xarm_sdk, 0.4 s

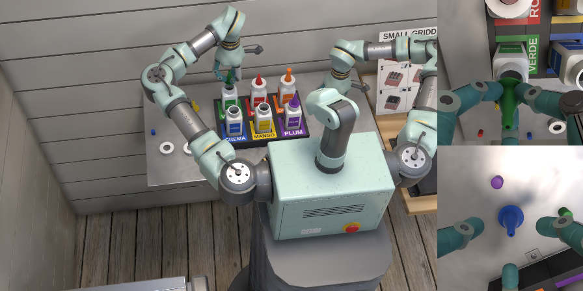R 475 -166 77, 0 0 -100, -51 86 0, 58, tips 0 -37 147, 32 18 147, -32 18 147. L 534 178 191, 0 0 -100, -88 -48 -1, 15, tips 0 14 146, 14 -8 146, -14 -8 146. Base. Camera -661 318 1497, 58 -5 -81, -11 -99 -2
right.set_servo_cartesian([475.3, -165.8, 76.5, -180.0, 0.1, -149.5])
right.set_gripper_position(347)
right.move_thumb(0.0, -37.1, 146.9)
right.move_index(32.2, 18.4, 146.5)
right.move_middle(-31.9, 18.4, 146.9)
left.set_servo_cartesian([533.6, 177.6, 191.4, -179.7, 0.1, -61.4])
left.set_gripper_position(89)
left.move_thumb(0.0, 13.6, 145.6)
left.move_index(14.1, -8.4, 145.6)
left.move_middle(-14.2, -8.1, 145.6)
base.move(0.0, 0.0, 0.0)

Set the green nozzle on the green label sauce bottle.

right.set_servo_cartesian([475.9, -165.1, 68.0, -180.0, 0.1, -149.5])
right.set_gripper_position(256)
right.move_thumb(0.0, -29.8, 144.9)
right.move_index(24.5, 13.9, 144.5)
right.move_middle(-24.0, 13.9, 144.9)
left.set_servo_cartesian([532.0, 177.9, 180.5, -179.6, 0.1, -61.4])
left.set_gripper_position(3)
left.move_thumb(0.0, -0.8, 138.4)
left.move_index(-4.9, 2.1, 134.3)
left.move_middle(5.0, 2.3, 134.3)
base.move(0.0, 0.1, 0.0)
